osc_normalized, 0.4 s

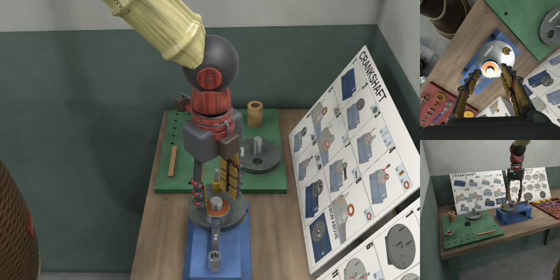R 574 -181 147, 0 1 -100, 91 41 1, 56. Camera 418 -713 743, 21 74 -64, 95 -31 -4

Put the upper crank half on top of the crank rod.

[0.242, 0.289, 0.225, -0.005, -0.004, 0.256, 0.48]
